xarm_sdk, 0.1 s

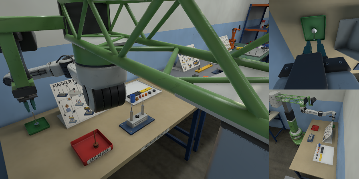R 951 221 944, -1 0 -100, 22 -97 0, 22. Base. Camera -73 174 1484, 73 -52 -45, -58 -81 0
arm.set_servo_cartesian([950.5, 221.2, 943.9, -179.7, 0.6, 13.0])
arm.set_gripper_position(198)
base.move(0.0, 0.0, 0.0)

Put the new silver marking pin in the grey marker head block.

arm.set_servo_cartesian([956.1, 220.7, 943.5, -179.8, 0.2, 11.7])
base.move(0.0, 0.1, 0.0)
